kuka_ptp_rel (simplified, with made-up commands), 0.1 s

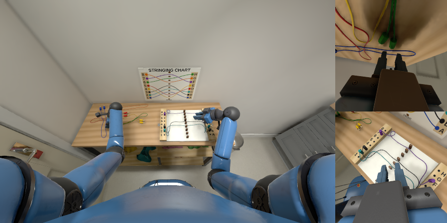R joints 17 8 118 42 -102 -51, 528 -198 986, 44 56 -71, 79 -62 0, 21. L joints 14 25 71 -35 -94 -96, 548 459 845, -11 56 -82, -98 -18 1, 24. Torso joints 679. Base. Camera 105 -1 1597, 60 -1 -80, -1 -100 0

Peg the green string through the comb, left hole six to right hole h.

L: PTP_REL {A1 0.03, A2 0.03, A3 -1.08, A4 0.01, A5 0.88, A6 0.57}
